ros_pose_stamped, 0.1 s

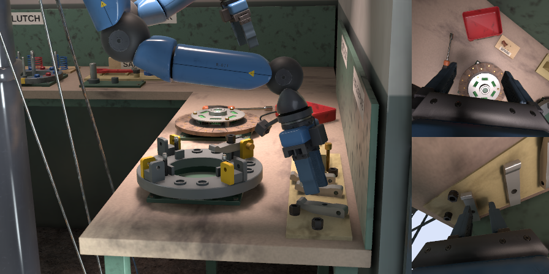R 553 -362 56, 25 -18 -95, 58 81 0, 35. L 534 334 244, 33 -1 -95, 13 -99 5, 94. Base. Camera 222 -1558 511, 9 96 -28, 99 -10 -2
right_pose: {position: {x: 0.5529, y: -0.3623, z: 0.0562}, orientation: {x: 0.303, y: 0.940, z: -0.049, w: 0.150}}
right_gripper: {position: 0.0355}
left_pose: {position: {x: 0.5343, y: 0.3335, z: 0.2444}, orientation: {x: 0.984, y: 0.068, z: 0.165, w: 0.016}}
left_gripper: {position: 0.0940}
base: {forward: 0.0000, left: 0.0000, turn_left: 0.000}

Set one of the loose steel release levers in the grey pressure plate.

right_pose: {position: {x: 0.5523, y: -0.3690, z: 0.0649}, orientation: {x: 0.303, y: 0.940, z: -0.049, w: 0.150}}
left_pose: {position: {x: 0.5341, y: 0.3336, z: 0.2445}, orientation: {x: 0.984, y: 0.068, z: 0.165, w: 0.016}}
base: {forward: 0.0000, left: -0.0001, turn_left: 0.000}
